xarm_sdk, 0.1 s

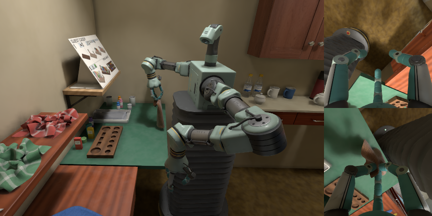R 297 -185 1042, -26 2 -96, -43 89 13, 5, tips 0 -12 144, 9 4 143, -9 5 143. L 245 417 904, 0 0 -100, 50 87 0, 60, tips 0 38 146, 33 -19 146, -33 -19 146. Base. Camera 357 964 1511, -7 -90 -43, -100 7 4
right.set_servo_cartesian([297.0, -185.3, 1041.8, 172.2, -13.2, -152.6])
right.set_gripper_position(32)
right.move_thumb(0.0, -12.3, 143.9)
right.move_index(8.7, 4.3, 143.1)
right.move_middle(-8.6, 5.2, 142.8)
left.set_servo_cartesian([244.8, 416.5, 904.3, -179.9, 0.0, 150.2])
left.set_gripper_position(358)
left.move_thumb(0.0, 37.8, 146.5)
left.move_index(32.8, -18.8, 146.5)
left.move_middle(-33.1, -19.1, 146.5)
base.move(0.0, 0.0, 0.0)

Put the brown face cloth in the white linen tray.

right.set_servo_cartesian([298.0, -184.7, 1039.4, 172.1, -13.2, -152.6])
right.set_gripper_position(34)
right.move_thumb(0.0, 4.7, 134.1)
right.move_index(-11.6, -7.2, 127.9)
right.move_middle(12.0, -7.3, 127.0)
left.set_servo_cartesian([244.8, 416.5, 904.4, -179.9, 0.0, 150.2])
left.move_thumb(0.0, 37.9, 146.4)
left.move_index(32.8, -18.9, 146.4)
left.move_middle(-33.2, -19.2, 146.4)
